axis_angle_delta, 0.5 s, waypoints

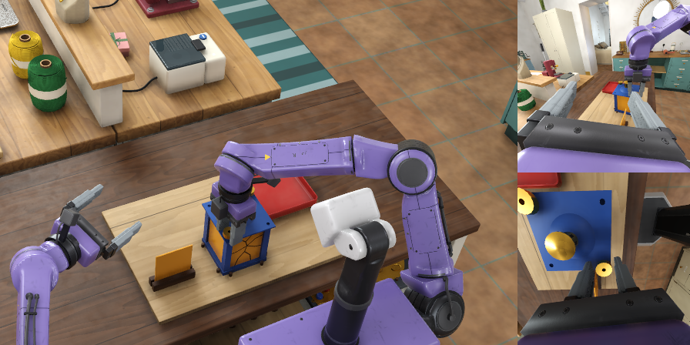R 432 20 158, 0 0 -100, -99 -16 0, 38. L 457 266 308, 43 -90 -7, -87 -40 -29, 94. Camera -581 657 1566, 58 -39 -71, -47 -88 10

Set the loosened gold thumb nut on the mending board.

right position: 0.0 0.1 0.0; rotation: 0.00 0.00 -1.00 12.6; gripper: 1.2
left position: 0.0 0.0 0.0
